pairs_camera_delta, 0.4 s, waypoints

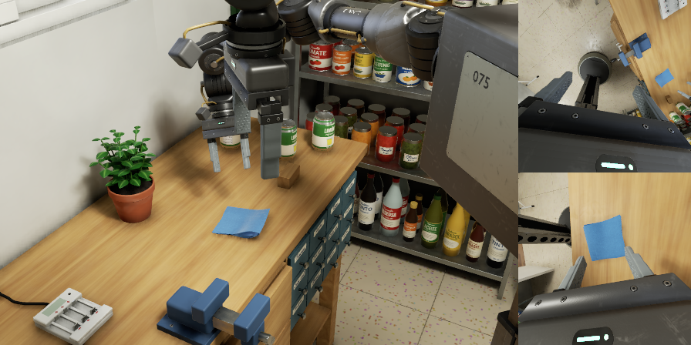R -68 -17 1383, 13 99 7, -93 10 35, 70. L -5 -35 693, 1 85 52, -29 -50 82, 110. Camera 1723, -1 -85 -52

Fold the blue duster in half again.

R: position x=+0 y=-2 z=-1 rotation rx=+0.0 ry=+0.0 rz=+0.2 | L: position x=-2 y=+1 z=+0
